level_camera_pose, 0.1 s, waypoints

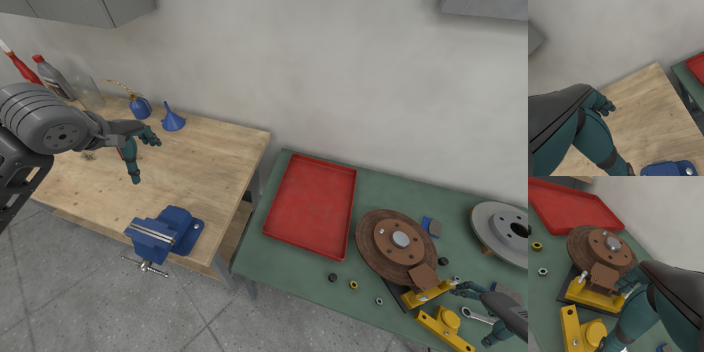R 524 645 52, 0 100 -1, -9 1 100, 96, tips 15 -9 124, 24 103 125, 6 102 125, -10 40 66. L -280 381 343, 0 100 0, -7 0 -100, 96, tips 15 12 123, 21 -106 124, 4 -106 125, -13 -107 122. Base. Camera 778, 0 79 61, 100 0 0
R631661263500600499491501600096t500500500i500500500m500500500r500500500 L430595336500600500493500400096t500500500i500500500m500500500r500500500 B500500500

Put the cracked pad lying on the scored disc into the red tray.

R629659270500600499445501583095t500501500i500499500
